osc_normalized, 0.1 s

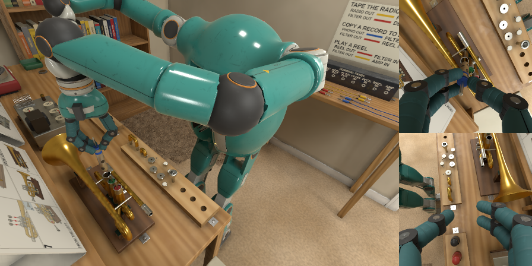R 366 -291 1071, 5 56 -82, 100 -10 0, 30, tips 0 -24 146, 12 23 147, -12 23 147. L 482 -20 1043, -1 0 -100, -81 58 0, 5, tips 0 11 145, 12 -11 147, -12 -11 146. Base. Camera 599 397 1397, -58 -51 -63, -69 72 6

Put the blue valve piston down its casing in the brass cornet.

[0.000, 0.000, 0.000, 0.000, 0.000, 0.000, 0.53, 0.000, 0.000, 0.000, 0.000, 0.000, 0.000, 0.000, 0.000, 0.000, 0.002, -0.002, -0.043, -0.010, -0.016, 0.009, 1.00, 0.000, 0.000, 0.000, 0.000, 0.000, 0.000, 0.000, 0.000, 0.000, 0.000, 0.000, 0.000]
